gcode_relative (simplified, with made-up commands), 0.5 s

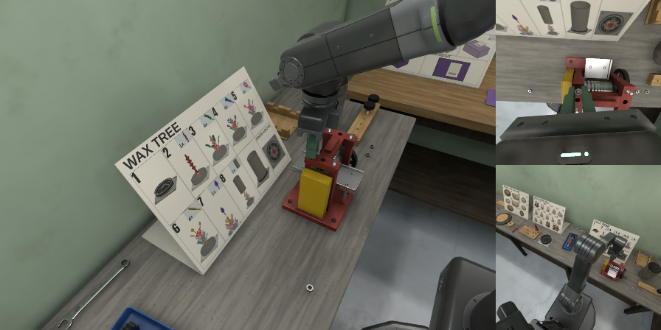R 496 -131 183, 0 0 -100, 14 -99 0, 12. Camera 326 355 626, 42 -59 -69, -84 -54 -5

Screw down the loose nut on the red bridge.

G91 G1 X0.5 Y-0.2 Z0.0 A0.0 B0.1 C7.1 S27.2
